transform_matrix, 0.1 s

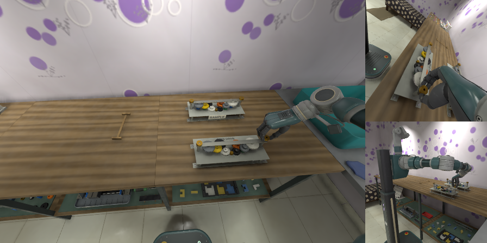R 440 -391 120, 0 2 -100, 18 98 1, 18, tips 16 30 124, 24 64 125, 6 61 125, -10 43 56, -22 42 51. Base. Camera 131 -11 594, 67 -5 -74, -7 -100 0
matrix: -0.984 0.176 -0.002 0.440 0.176 0.984 0.015 -0.391 0.004 0.014 -1.000 0.120; gripper: 0.018; thumb: 0.016 0.030 0.124; index: 0.024 0.064 0.125; middle: 0.006 0.061 0.125; ring: -0.010 0.043 0.056; little: -0.022 0.042 0.051
base: 0.000 0.000 0.000

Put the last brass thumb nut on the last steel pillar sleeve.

gripper: 0.003; thumb: 0.017 0.041 0.121; index: 0.023 0.058 0.123; middle: 0.006 0.056 0.123; ring: -0.010 0.043 0.055; little: -0.021 0.042 0.051
